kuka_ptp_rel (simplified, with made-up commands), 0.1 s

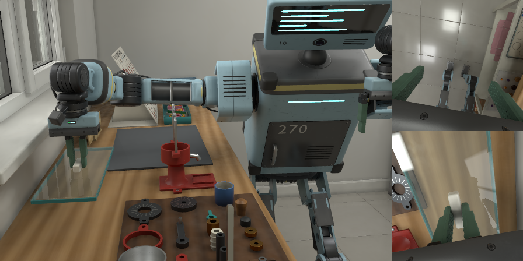R joints -36 99 84 71 88 -106 -14, 437 -659 984, 1 0 -100, 7 -100 0, 16. L joints 145 30 -85 109 115 -98 82, 421 99 1051, 0 0 -100, 0 -100 0, 110. Torso joints 347. Base. Camera 1380 -383 1328, -96 1 -28, 2 100 -2

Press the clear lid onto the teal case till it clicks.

R: PTP_REL {A1 1.04, A2 -0.14, A3 0.32, A4 0.63, A5 -0.05, A6 -1.37, A7 0.46}
R: GRIP(9.4)
L: PTP_REL {A1 -0.01, A2 -0.08, A3 -0.02, A4 -0.08, A5 -0.01, A6 -0.01, A7 -0.01}
